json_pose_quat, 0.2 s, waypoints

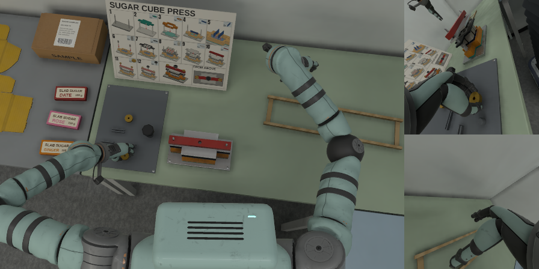R 616 -255 199, 0 0 -100, 44 -90 0, 81, tips 12 -11 103, 20 89 104, 6 90 105. L 366 300 21, 0 0 -100, -58 82 0, 20, tips 13 -23 104, 20 -55 105, 5 -56 105. Base. Camera 83 21 1234, 29 1 -96, 4 -100 0
{"right": {"position": [0.616, -0.255, 0.199], "rotation": [0.001, 0.974, 0.226, 0.000], "gripper": 0.081, "thumb": [0.012, -0.011, 0.103], "index": [0.020, 0.089, 0.104], "middle": [0.006, 0.090, 0.105]}, "left": {"position": [0.366, 0.300, 0.021], "rotation": [0.001, -0.303, 0.953, 0.002], "gripper": 0.020, "thumb": [0.013, -0.023, 0.104], "index": [0.020, -0.055, 0.105], "middle": [0.005, -0.056, 0.105]}, "base": [0.000, 0.000, 0.000]}

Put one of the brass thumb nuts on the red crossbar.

{"right": {"position": [0.615, -0.255, 0.199], "rotation": [0.001, 0.974, 0.226, -0.001], "thumb": [0.013, -0.010, 0.104], "middle": [0.005, 0.089, 0.105]}, "left": {"position": [0.366, 0.294, 0.049], "rotation": [0.001, -0.302, 0.953, 0.001], "gripper": 0.006, "thumb": [0.013, -0.034, 0.101], "index": [0.019, -0.050, 0.104], "middle": [0.006, -0.050, 0.103]}}
